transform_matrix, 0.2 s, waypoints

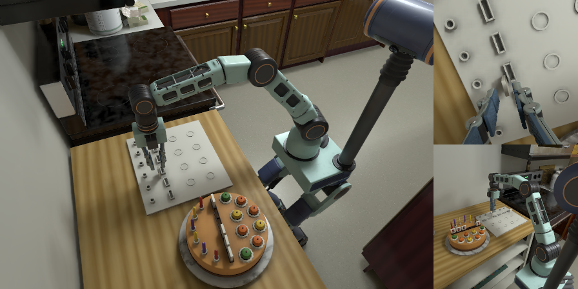R 615 -66 966, 0 1 -100, -99 10 0, 25. Base. Camera 672 581 1759, -27 -61 -75, -92 39 1
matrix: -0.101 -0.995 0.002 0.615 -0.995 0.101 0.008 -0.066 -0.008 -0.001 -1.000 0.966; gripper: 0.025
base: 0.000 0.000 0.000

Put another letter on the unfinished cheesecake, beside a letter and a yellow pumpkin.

matrix: -0.101 -0.995 0.002 0.615 -0.995 0.101 0.008 -0.065 -0.008 -0.002 -1.000 0.955; gripper: 0.020
